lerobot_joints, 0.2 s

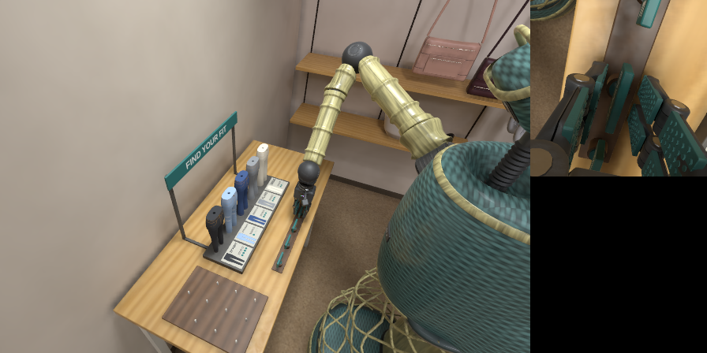R joints 123 44 24 136 -104 -45 -2, 484 -247 42, 1 0 -100, 100 -8 1, 32. Torso joints 719. Camera 413 579 963, 21 -71 -67, -95 -32 4
{"j1.pos": 122.8, "j2.pos": 44.4, "j3.pos": 24.2, "j4.pos": 135.9, "j5.pos": -104.4, "j6.pos": -45.3, "j7.pos": -1.8, "grip.pos": 29, "t1.pos": 719.3}

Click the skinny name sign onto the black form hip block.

{"j1.pos": 122.7, "j2.pos": 44.4, "j3.pos": 24.2, "j4.pos": 135.9, "j5.pos": -104.4, "j6.pos": -45.3, "j7.pos": -1.7, "grip.pos": 1, "t1.pos": 719.2}
